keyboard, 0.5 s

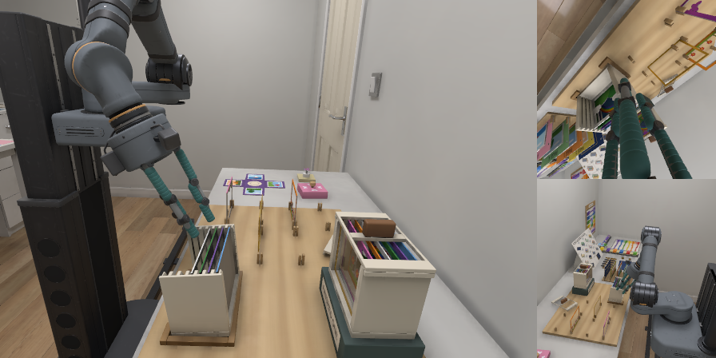R -124 260 483, 47 88 1, 1 -1 100, 38. Base. Camera 398, 1 33 94, 100 -4 0

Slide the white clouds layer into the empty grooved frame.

> d10 f18
